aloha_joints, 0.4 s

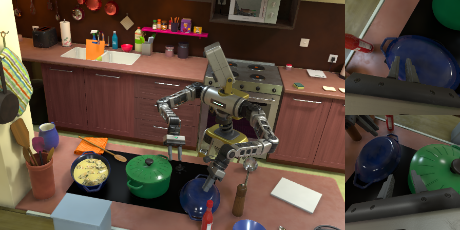R joints 82 9 -75 69 -109 52 -9, 607 106 143, 47 58 -67, 87 -43 24, 43. L joints 82 50 -73 70 -101 66 -23, 637 340 107, 51 -13 -85, -60 -76 -25, 16. Torso joints 430. Base. Camera 1667 1021 1131, -66 -59 -46, -69 72 6
[1.428, 0.878, -1.282, 1.229, -1.767, 1.153, -0.400, 0.14, 1.438, 0.150, -1.312, 1.212, -1.910, 0.913, -0.163, 0.39, 0.430, 0.000, 0.000, 0.000]

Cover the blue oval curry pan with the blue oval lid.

[1.427, 0.858, -1.278, 1.113, -1.740, 1.152, -0.557, 0.14, 1.447, 0.057, -1.325, 1.132, -1.699, 1.061, -0.576, 0.31, 0.430, 0.000, 0.000, 0.000]
